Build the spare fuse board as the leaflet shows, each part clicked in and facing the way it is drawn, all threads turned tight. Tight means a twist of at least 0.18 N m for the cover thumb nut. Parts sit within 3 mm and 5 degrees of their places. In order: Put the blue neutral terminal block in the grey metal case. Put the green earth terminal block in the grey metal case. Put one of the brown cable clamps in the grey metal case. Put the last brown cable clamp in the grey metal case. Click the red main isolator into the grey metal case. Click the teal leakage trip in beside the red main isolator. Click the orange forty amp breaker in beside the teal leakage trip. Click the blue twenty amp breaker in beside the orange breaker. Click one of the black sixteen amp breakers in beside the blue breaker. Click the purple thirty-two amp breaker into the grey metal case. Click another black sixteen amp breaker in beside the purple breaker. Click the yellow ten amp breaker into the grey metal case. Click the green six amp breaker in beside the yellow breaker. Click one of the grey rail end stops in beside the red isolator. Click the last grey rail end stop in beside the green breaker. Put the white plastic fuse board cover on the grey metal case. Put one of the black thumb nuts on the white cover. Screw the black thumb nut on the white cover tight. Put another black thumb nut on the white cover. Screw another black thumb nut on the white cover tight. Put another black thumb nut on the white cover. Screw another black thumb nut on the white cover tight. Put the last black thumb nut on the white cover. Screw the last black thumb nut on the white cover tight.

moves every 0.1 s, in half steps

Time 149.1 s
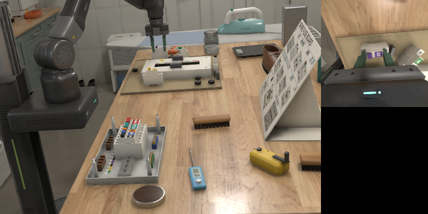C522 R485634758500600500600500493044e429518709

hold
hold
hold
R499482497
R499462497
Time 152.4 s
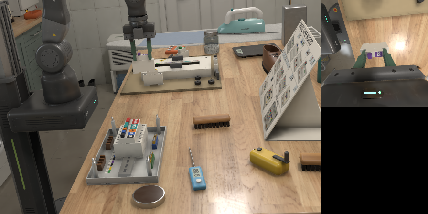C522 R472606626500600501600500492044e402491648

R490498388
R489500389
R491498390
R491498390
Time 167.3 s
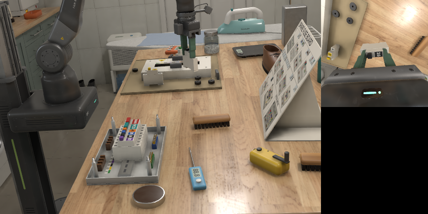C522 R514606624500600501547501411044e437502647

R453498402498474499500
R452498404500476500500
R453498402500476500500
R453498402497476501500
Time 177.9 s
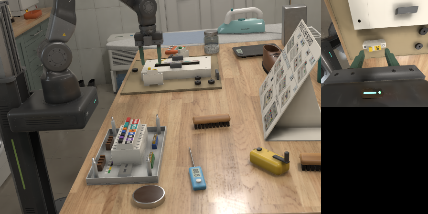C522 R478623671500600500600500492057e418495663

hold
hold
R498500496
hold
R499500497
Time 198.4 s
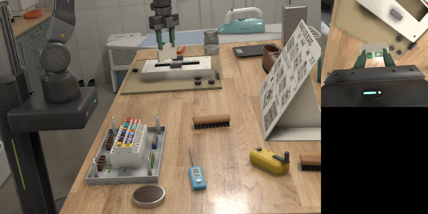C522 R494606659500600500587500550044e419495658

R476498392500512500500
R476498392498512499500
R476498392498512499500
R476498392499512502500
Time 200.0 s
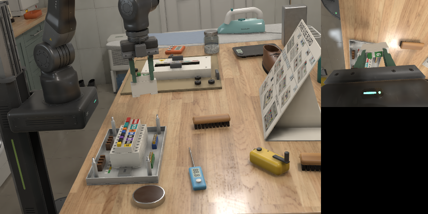C522 R475605566500600500599500516044e421498626

R476498395497512501500
R476500395500512500500
R476500395500510500500
R476500395500510500500
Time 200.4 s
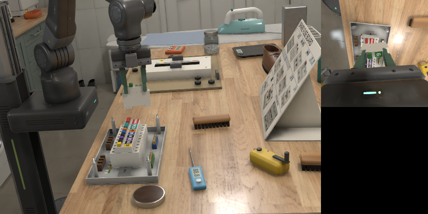C522 R470606543500600501600500508044e424503613

R476500395497512501500
R476502395497512501500
R475504397498512499500
R475508397498512499500
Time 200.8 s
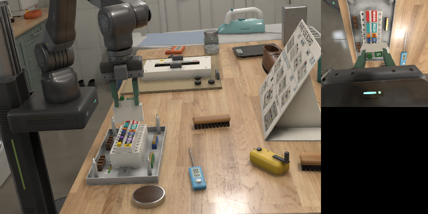C522 R465607520500600500600500499044e427511598

R477510398500512500500
R478518408500510500500
R481530422498508499500
R488546455497506501500
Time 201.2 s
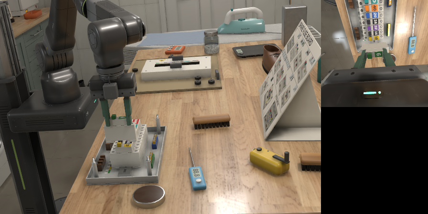C522 R461613500500600500600500492044e429523584

R495558485
R499564502
R498562503
R499550502
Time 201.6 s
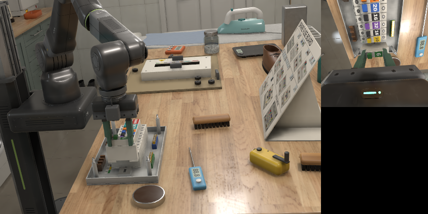C522 R461626500500600500600500491044e431528579

R499536502
R498518503
R498504503
hold
hold
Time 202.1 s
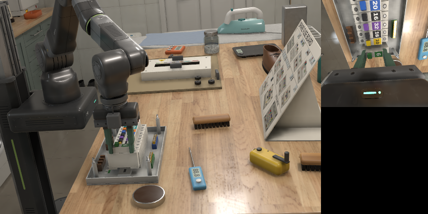C522 R461630500500600500600500491044e432530578

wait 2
R500498504
R498498506
hold
R498496503
hold
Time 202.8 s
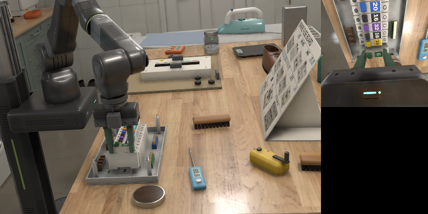C522 R461630500500600500600500491044e432530578

hold
R499502509
R498508515
R499510513
R499512509501500498500
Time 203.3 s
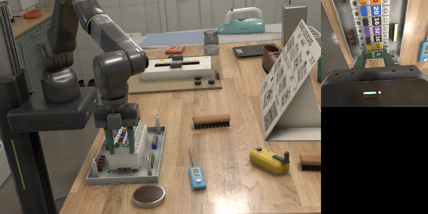C522 R461632502500600500600500491044e432529579

R500518504
R498520503
R498524503
R498532503
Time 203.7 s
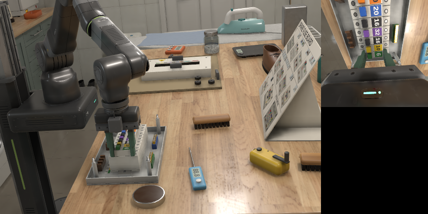C522 R461634502500600500600500491044e432530578

hold
hold
R498520503
R498506503
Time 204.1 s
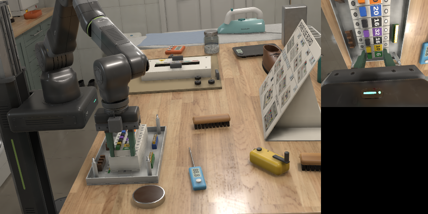C522 R461634502500600500600500491044e432531578

R498498503
R498492503
R498490503
hold
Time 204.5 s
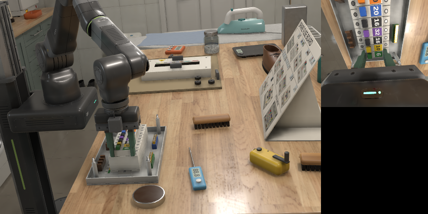C522 R461634502500600500600500491044e432530578

hold
R498490503500500500510
R498490503500500500507
hold
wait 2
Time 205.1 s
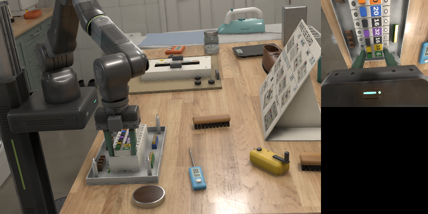C522 R461633502500600500600500491051e432529579

hold
hold
hold
hold
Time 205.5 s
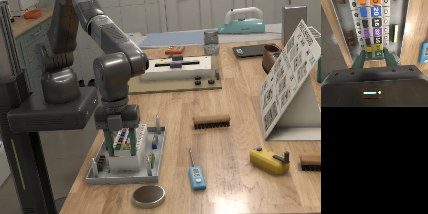C522 R461633502500600500600500491051e432530579

R499482502
R498464503
R501452510500502500500
R501450524500504500509
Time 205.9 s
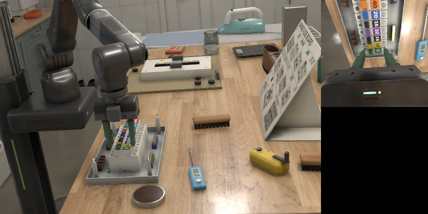C522 R462626504500600500600500490051e431527581

R506456554500510500500
R510468586500518500500
R515478604500522500500
R515484608500522500500
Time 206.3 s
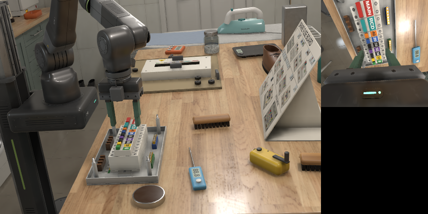C522 R464620522500600500597500477060e429516593

R513490610500522500500
R515494611501524498500
R515494611501524498500
R515496611500522500500
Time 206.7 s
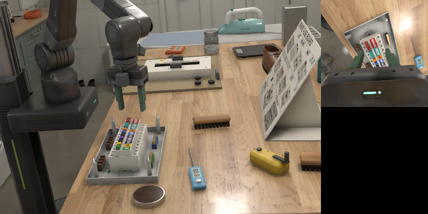C522 R467618545500600499592499461060e427506608

R515496611502522501500
R513498610502522501500
R515498608500522500500
R515498611501522498500
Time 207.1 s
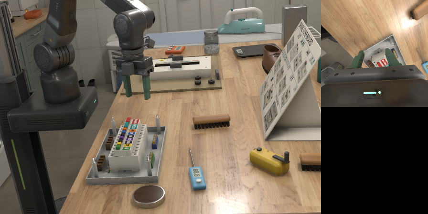C522 R471618569500600499584500446060e424500621

R515498611501524498500
R513500610500524500500
R515500611502522501500
R516498609503522499500
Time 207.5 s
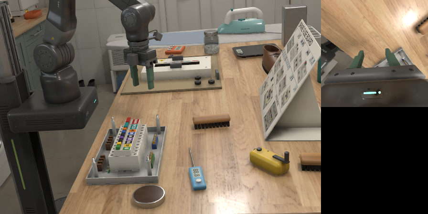C522 R474618593500600499574500432060e421496633

R515498608501522498500
R513498610500522500500
R515498611502524501500
R516500609503524499500
